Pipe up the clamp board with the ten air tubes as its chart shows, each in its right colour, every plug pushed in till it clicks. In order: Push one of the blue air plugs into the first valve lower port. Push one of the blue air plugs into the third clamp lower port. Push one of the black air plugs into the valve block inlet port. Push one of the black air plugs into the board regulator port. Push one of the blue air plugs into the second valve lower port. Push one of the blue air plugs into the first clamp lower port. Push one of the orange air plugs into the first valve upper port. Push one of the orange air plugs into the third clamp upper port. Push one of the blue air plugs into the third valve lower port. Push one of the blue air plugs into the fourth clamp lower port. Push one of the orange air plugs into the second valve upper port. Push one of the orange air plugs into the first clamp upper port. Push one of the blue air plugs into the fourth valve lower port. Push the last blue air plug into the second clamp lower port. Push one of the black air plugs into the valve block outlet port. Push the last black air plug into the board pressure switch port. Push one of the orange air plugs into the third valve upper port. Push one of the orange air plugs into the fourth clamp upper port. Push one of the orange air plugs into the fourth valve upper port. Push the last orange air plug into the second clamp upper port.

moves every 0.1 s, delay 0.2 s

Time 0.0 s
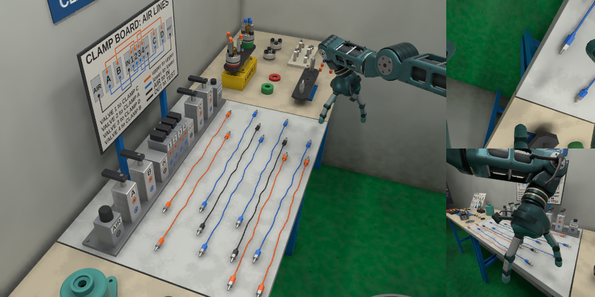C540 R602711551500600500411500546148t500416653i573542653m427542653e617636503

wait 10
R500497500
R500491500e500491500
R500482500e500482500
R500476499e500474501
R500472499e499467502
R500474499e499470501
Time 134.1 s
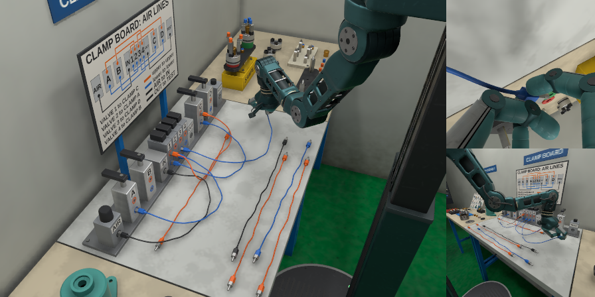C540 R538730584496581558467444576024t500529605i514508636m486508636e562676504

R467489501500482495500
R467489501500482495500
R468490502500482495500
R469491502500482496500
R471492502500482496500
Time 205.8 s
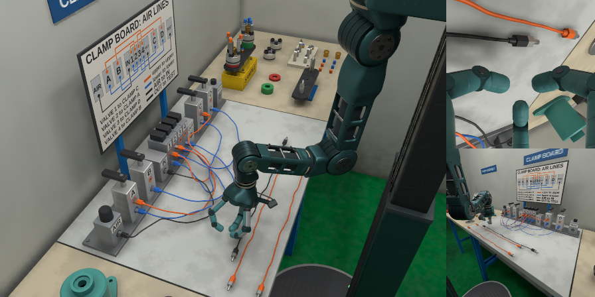C540 R504732432469582451461442428028t500478636i519511637m480511637e577687465

R508505495499489498500
R504504497499494499500
hold
R500500500
hold
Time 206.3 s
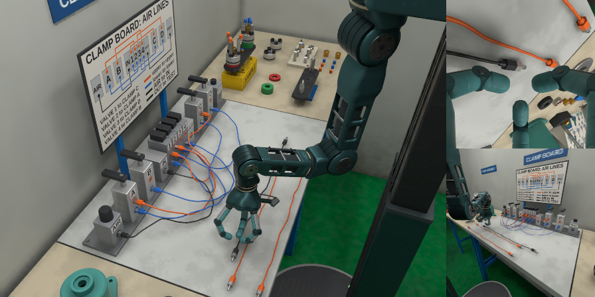C540 R509734429483582445475442422028t500478636i519511637m480511637e577687465

Rt500506505
Rt500507507
Rt500511502
Rt500519490
Rt500519490
Rt500518488
Rt500516487
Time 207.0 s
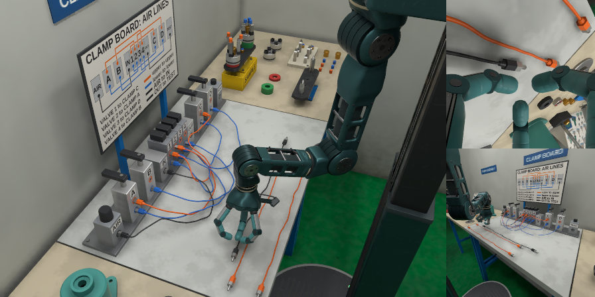C540 R509734429482582445475443422019t500491639i519511637m480511637e577687465

Rt500515486
Rt500514486
Rt500512488
Rt500511488
hold
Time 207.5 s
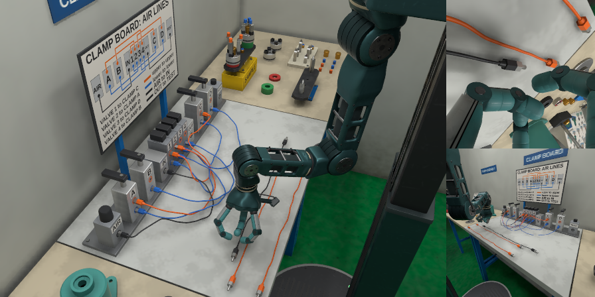C540 R509733429482582445475443422025t500518618i519511637m480511637e577687465

Rt500504495
R500503500
R500517500500501500500t500501500
R501530500
R501529500
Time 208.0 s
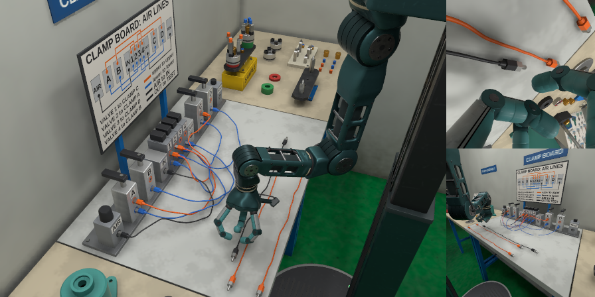C540 R509734429482582445475442422033t500529606i519511637m480511637e577687465

R500520500
R500512500
R500506500
R500503500
hold
